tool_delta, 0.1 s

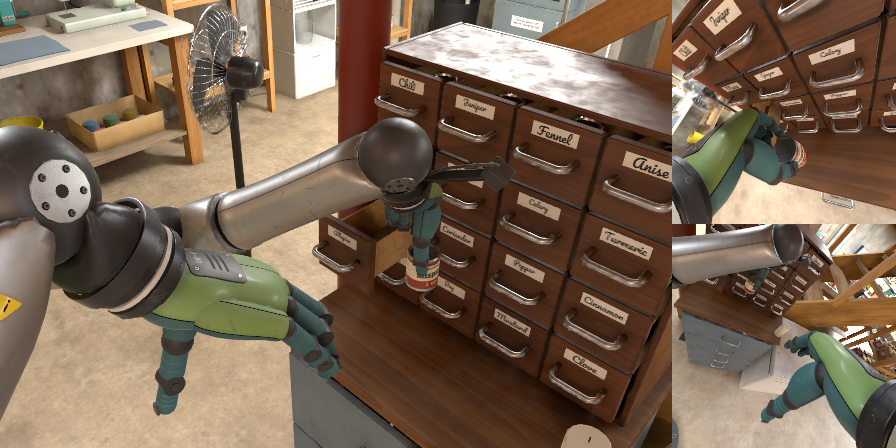R -72 355 321, 0 100 0, 88 0 47, 96, tips 15 -12 123, 21 106 124, 4 106 125, -13 107 122, -28 104 102. L 117 473 629, 8 100 -2, -25 0 -97, 23, tips 15 -20 124, 15 -72 125, 6 -45 62, -10 -42 56, -22 -42 51. Camera 720, 0 56 83, 100 0 0

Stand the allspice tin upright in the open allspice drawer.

R500500500 L487484481501499494485t501483497i502517496m500500500r500500500l500500500
